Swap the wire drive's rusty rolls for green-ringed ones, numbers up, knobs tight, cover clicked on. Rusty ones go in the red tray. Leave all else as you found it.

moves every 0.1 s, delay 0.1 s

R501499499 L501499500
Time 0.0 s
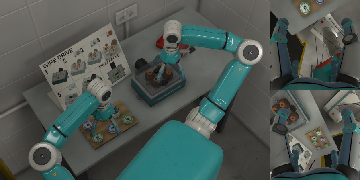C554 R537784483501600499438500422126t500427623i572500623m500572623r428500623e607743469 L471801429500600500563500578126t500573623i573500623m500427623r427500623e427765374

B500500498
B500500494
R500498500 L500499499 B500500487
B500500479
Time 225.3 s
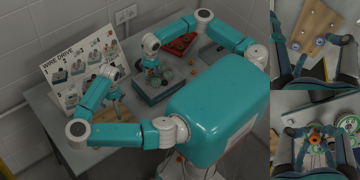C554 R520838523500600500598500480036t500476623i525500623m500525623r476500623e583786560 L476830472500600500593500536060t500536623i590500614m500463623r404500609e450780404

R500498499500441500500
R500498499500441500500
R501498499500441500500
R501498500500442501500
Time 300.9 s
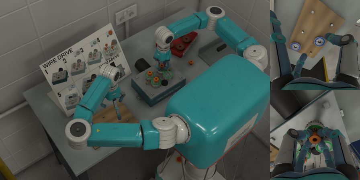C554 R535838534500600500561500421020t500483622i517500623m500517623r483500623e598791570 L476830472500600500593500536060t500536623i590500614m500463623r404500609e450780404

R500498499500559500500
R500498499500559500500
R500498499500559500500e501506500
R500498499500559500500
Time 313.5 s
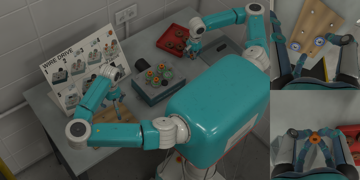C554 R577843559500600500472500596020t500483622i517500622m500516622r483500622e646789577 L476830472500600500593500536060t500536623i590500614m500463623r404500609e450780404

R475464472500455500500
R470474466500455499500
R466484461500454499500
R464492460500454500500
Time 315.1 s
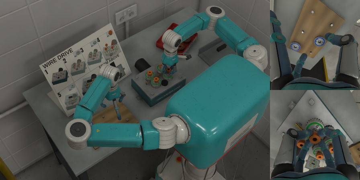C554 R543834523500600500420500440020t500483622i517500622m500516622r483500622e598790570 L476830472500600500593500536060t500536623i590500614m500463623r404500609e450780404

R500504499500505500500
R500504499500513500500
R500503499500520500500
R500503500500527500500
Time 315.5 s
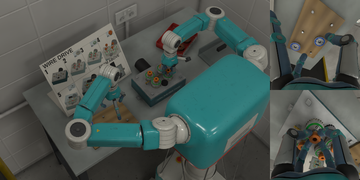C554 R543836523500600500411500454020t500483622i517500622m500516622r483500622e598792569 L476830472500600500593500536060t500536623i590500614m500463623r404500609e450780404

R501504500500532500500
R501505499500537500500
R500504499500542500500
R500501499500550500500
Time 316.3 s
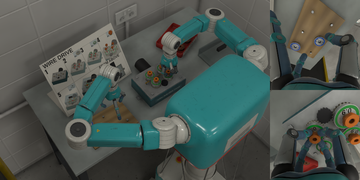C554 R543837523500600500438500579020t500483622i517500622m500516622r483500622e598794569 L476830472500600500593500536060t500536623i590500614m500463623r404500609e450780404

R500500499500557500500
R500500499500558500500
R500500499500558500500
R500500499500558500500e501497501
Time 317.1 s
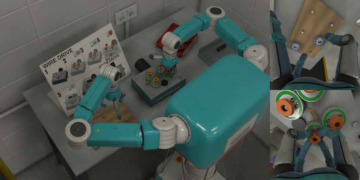C554 R543838523500600500586500551020t500483622i517500622m500517622r483500622e598791570 L476830472500600500593500536060t500536623i590500614m500463623r404500609e450780404

R500500499500558500500
R499500499500558500500
R499500499500557500500
R499500499500558500500
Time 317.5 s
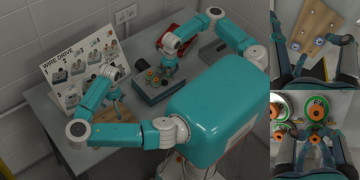C554 R543838523500600500595500469020t500483622i517500622m500517622r483500622e598792570 L476830472500600500593500536060t500536623i590500614m500463623r404500609e450780404

R499500499500558500500
R499500499500558500500
R499500499500558500500
R499500499500559500500
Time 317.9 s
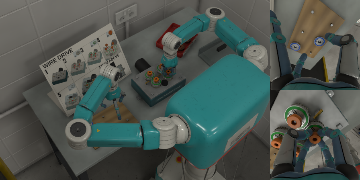C554 R543838523500600500539500408020t500483622i517500622m500517622r483500622e598793569 L476830472500600500593500536060t500536623i590500614m500463623r404500609e450780404

R499500499500558500500
R499500500500558500500
R499500500500555500500
R499500500500534500500
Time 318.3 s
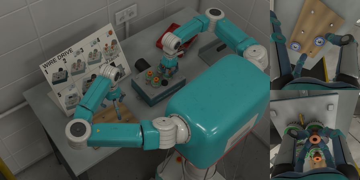C554 R543838523500600500457500410020t500483622i517500622m500516622r483500622e598794569 L476830472500600500593500536060t500536623i590500614m500463623r404500609e450780404

R500500500500513500500
hold
hold
R500499500500500500500
hold
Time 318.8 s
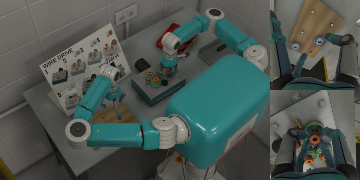C554 R543838523500600500447500415020t500483622i517500622m500517622r483500622e598794569 L476830472500600500593500536060t500536623i590500614m500463623r404500609e450780404

hold
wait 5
Ri476499485m500475485r525499485
R500500500500499500500t500509496i487500494m500487494r513500494
R500500500500496500500t500499500i500500501m500499500r500500501
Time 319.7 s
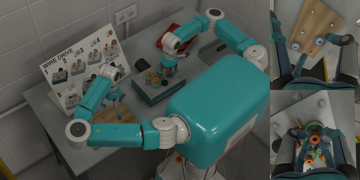C554 R543838523500600500448500415021t500483622i517500622m500517623r483500622e598794569 L476830472500600500593500536060t500536623i590500614m500463623r404500609e450780404

R500500500500487500500t500498500i501500500m500501500r498500500
R500501500500477500500t500497500i502500500m500502500r497500500
R500500500500461500500t500497499i503500499m500503499r497500499
R501499499500448501500t500497500m500504500r496500500
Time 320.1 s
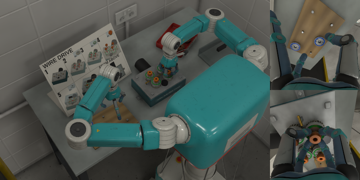C554 R543838523500600500480500402027t500479622i521500623m500520623r480500623e598793569 L476830472500600500593500536060t500536623i590500614m500463623r404500609e450780404

R501498499500443501500i502500499m500503500
R501498499500441500500i502500500m500503500
R501498499500441500500t500499500r498500500
R501499499500441500500t500498500i502500500m500502500
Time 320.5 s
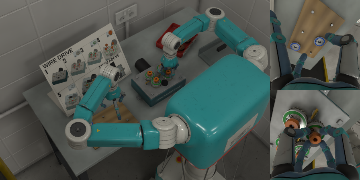C554 R543838523500600500560500420032t500477622i523500622m500523623r477500623e598792570 L476830472500600500593500536060t500536623i590500614m500463623r404500609e450780404

R501499500500441500500t500498501i502500501
R500498500500441500500r499500501
R500498500500440501500
R501499499500441501500r499500500
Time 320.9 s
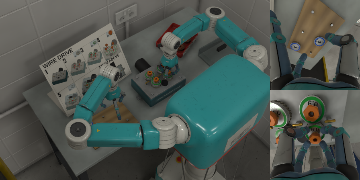C554 R543838523500600500600500495035t500475623i525500623m500524623r476500623e598792570 L476830472500600500593500536060t500536623i590500614m500463623r404500609e450780404

R501499499500441500500
R501498499500441500500
R500498499500441500500
R500498500500441500500
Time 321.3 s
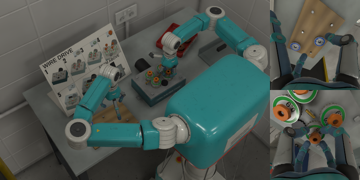C554 R543838523500600499568500573036t500475623i525500623m500524623r475500623e598791570 L476830472500600500593500536060t500536623i590500614m500463623r404500609e450780404

R500499500500441500500
R501499499500441501500
R501498499500442501500
R501498500500442500500
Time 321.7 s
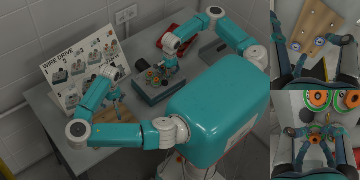C554 R543838523500600500488500599036t500475623i525500623m500524623r475500623e598790570 L476830472500600500593500536060t500536623i590500614m500463623r404500609e450780404

R500498500500441500500
R500498499500441500500
R501499499500441500500
R501499499500441500500
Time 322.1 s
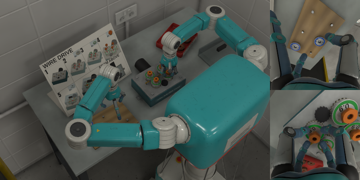C554 R543837523500600500416500555036t500475623i525500623m500524623r475500623e598790570 L476830472500600500593500536060t500536623i590500614m500463623r404500609e450780404

R500499500500441500500
R500498500500441500500
R501498499500441500500
R501498499500446500500
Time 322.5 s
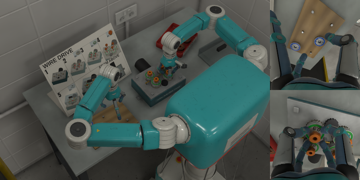C554 R543837523500600500404500471036t500475623i525500623m500524623r475500623e598789570 L476830472500600500593500536060t500536623i590500614m500463623r404500609e450780404

R501499499500466500500
R500499500500487500500
hold
hold
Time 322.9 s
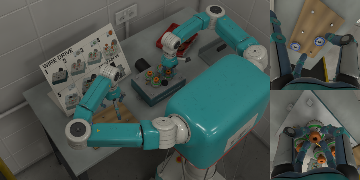C554 R543837523501600500418500443036t500475623i525500623m500524623r475500623e598789570 L476830472500600500593500536060t500536623i590500614m500463623r404500609e450780404

R501499499500501501500t500505500i496500500m500497500r503500500
R501499499500504501500i495500500m500496500r504500500
R501498499500512500500t500506500i495500500m500496500r504500500
R500498499500523500500t500506500i495500500m500496500r504500500
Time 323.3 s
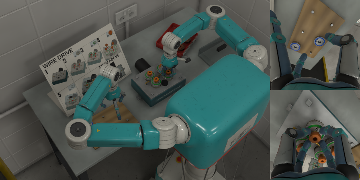C554 R543837523500600500413500450027t500480623i521500623m500521623r478500623e598789570 L476830472500600500593500536060t500536623i590500614m500463623r404500609e450780404

R500499499500539500500t500506500i495500500m500496500r504500500
R501499499500551500500t500501499i499500499m500496500r504500500
R500499499500557500500m500500501r505500500
R500499499500559500500t500507497i492500497m500494498r505500498
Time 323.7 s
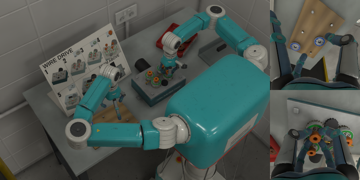C554 R543837523500600500401500516025t500481624i520500623m500519624r481500624e598789570 L476830472500600500593500536060t500536623i590500614m500463623r404500609e450780404

R500499499500560500500t500517493i480500491m500482491r517500491
R500499499500560500500t500523488i472500484m500473483r526500483
R500499500500559500500
R500498500500560500500t500522487i472500483m500473482r527500482
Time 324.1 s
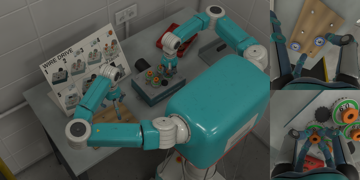C554 R543838523501600500449500586020t500484623i517500623m500517623r483500622e598790570 L476830472500600500593500536060t500536623i590500614m500463623r404500609e450780404

R500498500500560500500t500523486i471500481m500472481r528500481
R500498500500560500500t500524485m500471480
R500498500500559500500
R500498500500559500500
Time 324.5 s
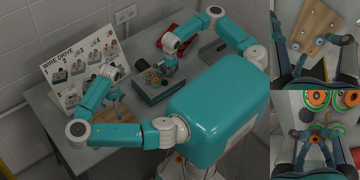C554 R543838523500600499534501594020t500484623i516500623m500517622r483500622e598790570 L476830472500600500593500536060t500536623i590500614m500463623r404500609e450780404

R500498500501559500500
R500498499501560500500
R500498499500559500500
R500498500500559500500t500523486r529500480
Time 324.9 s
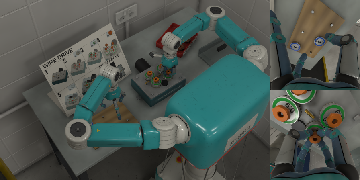C554 R543838523500600500593500536020t500484623i516500623m500517622r483500622e598791570 L476830472500600500593500536060t500536623i590500614m500463623r404500609e450780404

R500498499500560500500
R500498499500559500500
R500498499500559500500
R500498499500559500500
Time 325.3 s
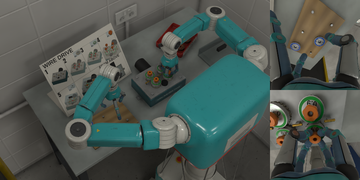C554 R543838523499600500587500451020t500484623i517500623m500517622r483500622e598791570 L476830472500600500593500536060t500536623i590500614m500463623r404500609e450780404

R500498499500559500500
R500498499500559500500
R500498499500559500500
R500498499500560500500
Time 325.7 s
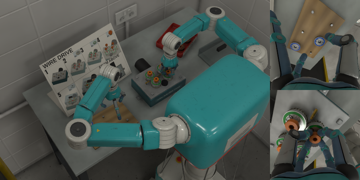C554 R543838523500600501519501402020t500484623i517500623m500517622r483500622e598791570 L476830472500600500593500536060t500536623i590500614m500463623r404500609e450780404

R500498499499560500500e498506498
R500498499499555500500
R500498499500535500500
R500498499500513500500
